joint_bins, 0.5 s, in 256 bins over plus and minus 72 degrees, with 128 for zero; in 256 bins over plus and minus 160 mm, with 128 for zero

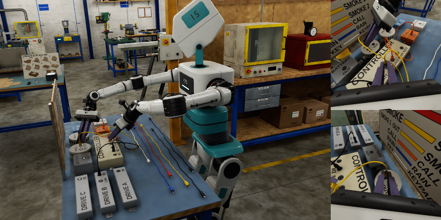R joints 80 22 -84 47 113 -50 -46, 715 -71 87, 37 61 -71, 86 -51 0, 11. L joints 95 27 -107 104 56 -40 52, 555 -35 98, 50 -48 -72, -70 -72 0, 11. Torso joints 381. Base. Camera 659 1348 720, -26 -90 -34, -95 29 -4

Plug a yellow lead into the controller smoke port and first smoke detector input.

127 128 128 127 128 129 127 0 127 127 128 127 127 128 128 0 128 128 128 128
